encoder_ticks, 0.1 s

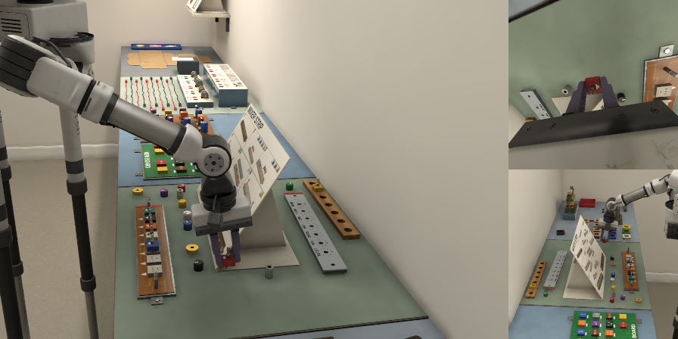R joints 70 110 -114 103 -74 55 85, 725 -188 85, 13 7 -99, -86 -49 -15, 27. Torso joints 671. Base. Camera 1043 -1067 670, -27 88 -39, 95 31 4
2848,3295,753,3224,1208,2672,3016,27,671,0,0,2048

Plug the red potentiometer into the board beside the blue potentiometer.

2957,3290,793,3360,1141,2682,3068,0,671,0,0,2048
